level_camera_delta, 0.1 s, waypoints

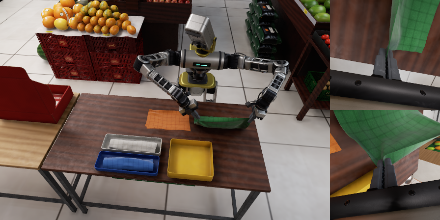R 201 1007 904, 63 76 -15, 77 -64 -1, 2. L 508 997 873, -21 98 3, 11 0 99, 2. Base. Camera 1159, 0 72 69, 100 0 0

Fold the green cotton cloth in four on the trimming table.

R498514483496500501498 L499513483500500501498 B500500500
